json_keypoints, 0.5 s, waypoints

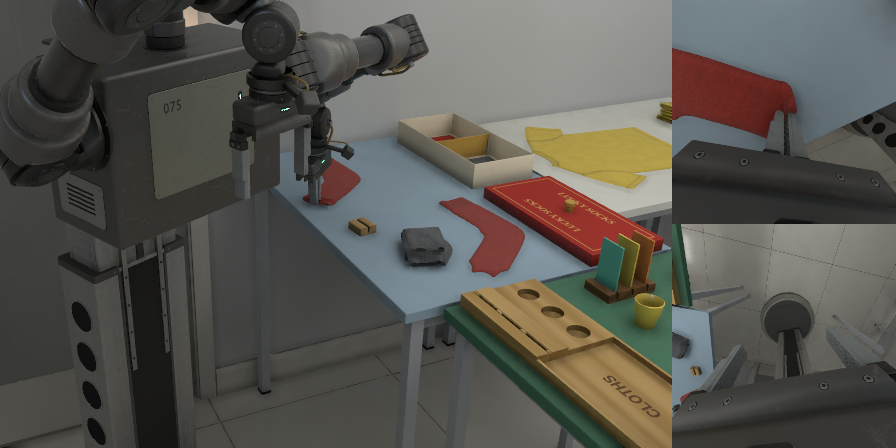R 314 -36 380, 0 0 -100, 0 -100 0, 110. L -129 579 14, -3 10 -99, 28 -95 -10, 3. Base. Camera 1056 -813 822, -56 70 -43, 77 64 3
{"right": {"points": [314.5, -35.7, 500.3, 314.4, 29.3, 380.3, 314.4, -100.7, 380.3]}, "left": {"points": [-126.0, 566.9, 133.6, -125.8, 567.5, 13.1, -132.5, 589.7, 15.4]}, "base": [0.0, 0.0, 0.000]}

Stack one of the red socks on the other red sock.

{"right": {"points": [314.6, -35.9, 500.2, 314.5, 29.1, 380.3, 314.5, -100.9, 380.2]}, "left": {"points": [-127.2, 663.0, 275.2, -127.1, 660.2, 154.8, -130.7, 681.4, 156.2]}}
